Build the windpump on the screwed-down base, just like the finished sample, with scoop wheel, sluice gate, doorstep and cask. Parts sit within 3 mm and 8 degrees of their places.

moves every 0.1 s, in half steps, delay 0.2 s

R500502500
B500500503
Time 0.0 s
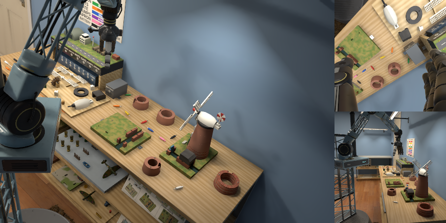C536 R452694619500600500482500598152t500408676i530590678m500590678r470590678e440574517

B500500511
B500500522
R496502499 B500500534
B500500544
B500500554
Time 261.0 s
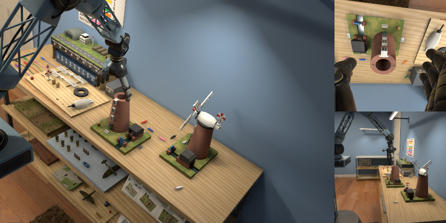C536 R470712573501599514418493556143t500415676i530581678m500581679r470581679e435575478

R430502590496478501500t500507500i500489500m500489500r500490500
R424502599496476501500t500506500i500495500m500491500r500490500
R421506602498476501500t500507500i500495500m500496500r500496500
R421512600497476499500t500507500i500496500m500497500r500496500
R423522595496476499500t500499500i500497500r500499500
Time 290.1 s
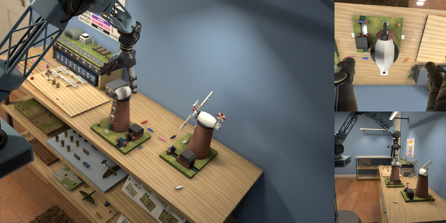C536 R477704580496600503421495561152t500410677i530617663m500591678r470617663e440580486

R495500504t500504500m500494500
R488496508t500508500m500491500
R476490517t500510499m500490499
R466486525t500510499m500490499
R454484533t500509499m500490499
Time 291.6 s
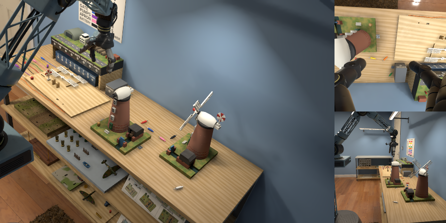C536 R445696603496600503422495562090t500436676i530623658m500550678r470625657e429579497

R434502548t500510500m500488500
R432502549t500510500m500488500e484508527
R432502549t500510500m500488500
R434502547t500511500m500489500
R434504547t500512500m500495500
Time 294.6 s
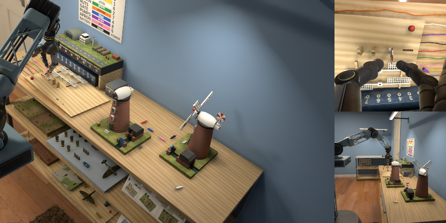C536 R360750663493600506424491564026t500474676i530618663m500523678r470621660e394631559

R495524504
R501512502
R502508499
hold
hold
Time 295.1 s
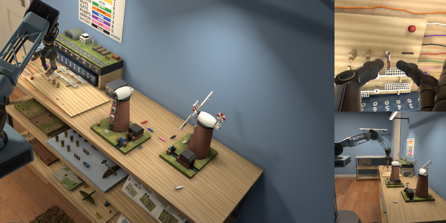C536 R359757664493600506424490564026t500474676i530619662m500523678r470621660e392637561

hold
R500504500
R500510500
R500518500e508502499
R500524500e508504499
R502532499
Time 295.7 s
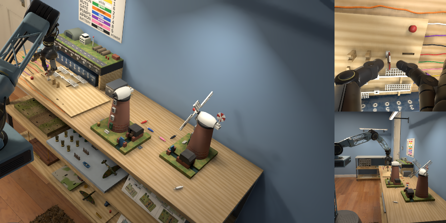C536 R359758664493600506424490564026t500474676i530619662m500523678r470621660e392637562

R499536498
R499534498
R500528500
R500522500
R500514500
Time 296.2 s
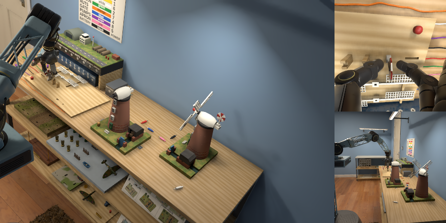C536 R359766664493600506424490564026t500474676i530619662m500523678r470621660e393642563

R502508499
R502502499
hold
R500502500
Rt500502500m500498500r500504497
Rt500505500m500495500
hold
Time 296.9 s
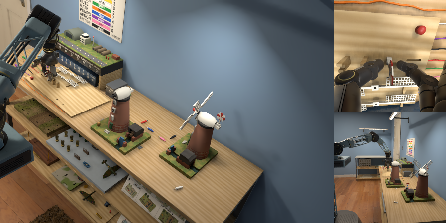C536 R359768664493600506424490564025t500475676i530619662m500523678r470621660e392644564

Rt500505500m500494500
Rt500505500m500494500
Rt500505500m500494500
Rt500505500m500494500
Rt500505500m500494500
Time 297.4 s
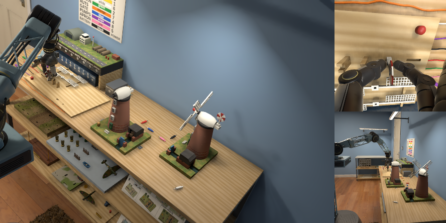C536 R359768664493600506424490564012t500481676i530619662m500516678r470625657e392644564

Rt500505500m500494500
Rt500501500m500498499
Rt500510495i500504497m500483491r500496503
Rt500520489i500501500m500468481r500493506
Rt500528484i500496503m500459473r500493506
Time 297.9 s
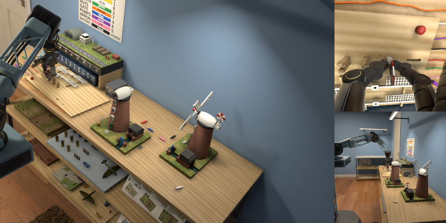C536 R359768664493600507424490564003t500485676i530619662m500511679r470625657e392644564

Rt500526485i500491507m500460474r500492506
Rt500526486i500491506r500492506
Ri500495503r500492506
Rt500525487i500498501r500492505
Rr500492505
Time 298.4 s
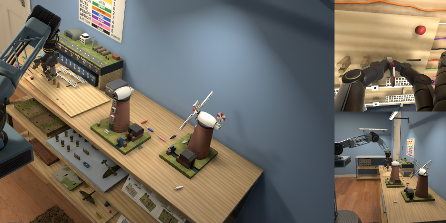C536 R359768664493600506424490564000t500487674i530608670m500510677r470613666e392644564

R500498500r500492505
R500494500r500492505
R500486500
R502478499
R502472499
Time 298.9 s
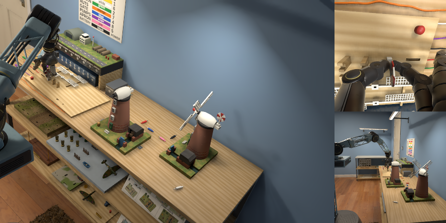C536 R359767664493600506424490564000t500487674i530603673m500510677r470602674e392643564

R499470498
R500476500
R500482500
R500492500
R500498500
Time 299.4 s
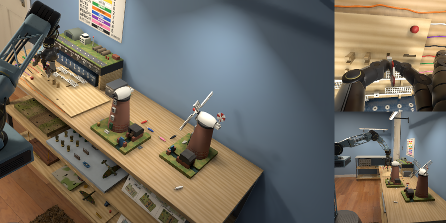C536 R359760664493600507424490564000t500487674i530603673m500510677r470599675e393639562

hold
hold
R505492496
R509480495
R518460490
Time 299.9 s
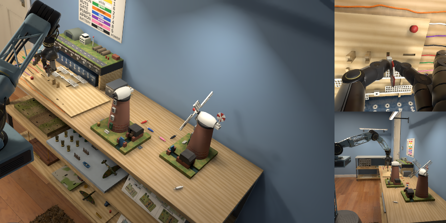C536 R359759664493600506424490564000t500487674i530603673m500510677r470599675e393638562

R526444484
R541426477501498502500
R553416469
R563412463
R570412458
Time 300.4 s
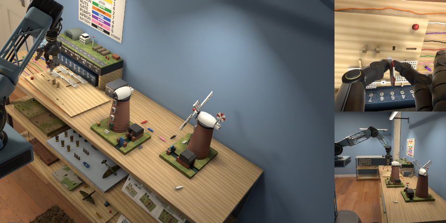C536 R366746661492599507423489563000t500487674i530603673m500510677r470599675e397628557

R580416455
R585420451
R590426447
R592432447
R596438447500498500500
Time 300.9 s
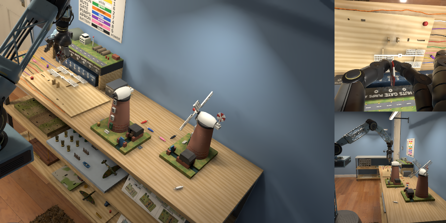C536 R385724649492599508423489563000t500487674i530603673m500510677r470599675e409609543

R595442445
R599446444
R601454443e544460432
R603466443
R605476438
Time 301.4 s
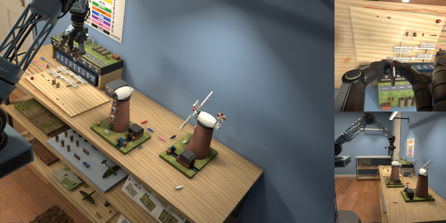C536 R409708636492599508423489562000t500487674i530603673m500510677r470599675e420595526

R607484437
R607494437
R608500439
R608502439498498501500
R610502438
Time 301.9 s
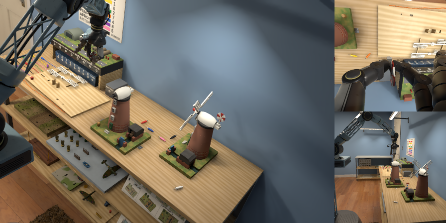C536 R437703620492599508423488562000t500487674i530603673m500510677r470599675e431589511

R612502438
R609502436500500500500
R607502437
R605504438
R601504443
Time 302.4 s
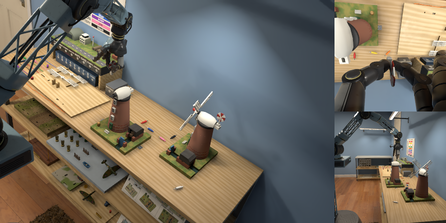C536 R464703604491599508422488562000t500487674i530603673m500510677r470599675e441588499

R585506451
R569508461
R548514473
R532514482
R516514490
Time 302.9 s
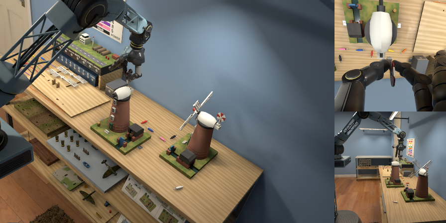C536 R487704592491599508422488562000t500487674i530603673m500510677r470599675e449589490

R505512496
R501510497
R500508500
hold
hold
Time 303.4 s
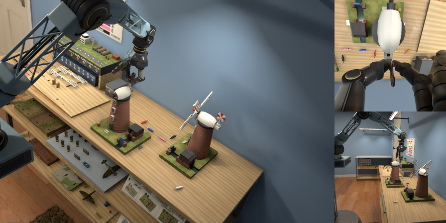C536 R490707590491599508422488562000t500487674i530603673m500510677r470599675e451591490

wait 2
R499506498502498499500
R497508499503498501500
R497510499e505498490
R500512500
R500514500501500502500
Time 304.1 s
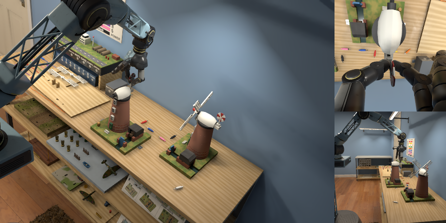C536 R489708590491599508422488561000t500487674i530603673m500510677r470599675e452591489

R498514501
R498512501
R498512501
R500510500
R500510500
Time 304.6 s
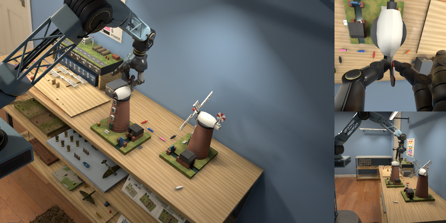C536 R489710590490599509422487561000t500487674i530603673m500510677r470599675e454592489

hold
hold
R500502500
hold
hold
Rt500513494i500503498m500478489
